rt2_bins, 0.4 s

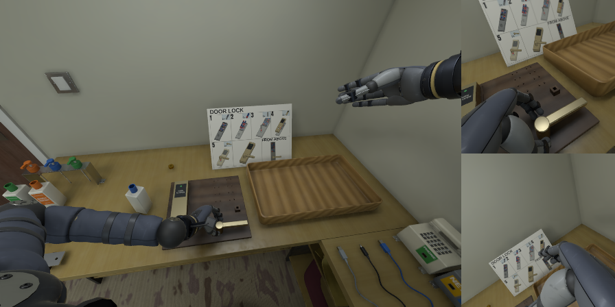R 583 -125 1298, 13 84 -52, 95 -26 -19, 96, tips 15 -12 123, 21 106 124, 4 106 125, -13 107 122, -28 104 102. L 415 145 848, 10 -45 -89, -97 -23 1, 38, tips 15 -20 124, 23 -73 125, 6 -73 125, -10 -40 66, -21 -39 60. Camera 131 22 1471, 72 19 -67, 26 -97 0

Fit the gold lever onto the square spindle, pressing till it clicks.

0 128 128 128 128 128 128 0 128 128 128 128 128 128 128 128 128 128 128 128 128 128 128 129 128 127 128 128 128 186 128 126 128 128 132 128 128 132 128 128 128 128 128 128 128
